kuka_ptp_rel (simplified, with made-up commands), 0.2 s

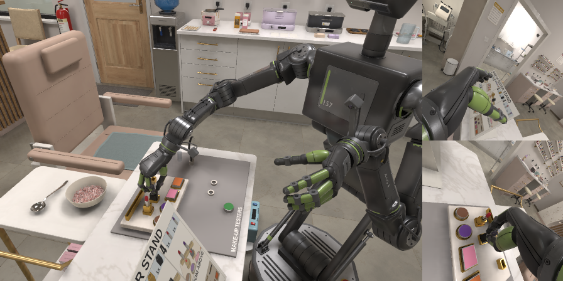R joints 53 38 -57 77 38 -55 33, 634 -247 87, 9 -2 -100, 99 8 8, 5, tips 16 36 123, 23 50 123, 5 62 125, -10 43 56, -22 42 51. L joints 24 14 -17 139 -10 -81 95, 505 152 379, 79 -54 -29, -60 -78 -17, 96, tips 15 12 123, 21 -106 124, 4 -106 125, -13 -107 122, -28 -104 102. Torso joints 450. Base. Camera 860 415 738, -47 -69 -56, -84 55 2

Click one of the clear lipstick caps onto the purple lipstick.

R: PTP_REL {A1 0.92, A2 0.43, A3 -0.44, A4 0.84, A5 0.54, A6 -0.84, A7 0.38}
R: GRIP(0.0)
L: PTP_REL {A1 0.02, A2 0.01, A3 0.04, A4 0.18, A5 0.04, A6 -0.15, A7 -0.03}
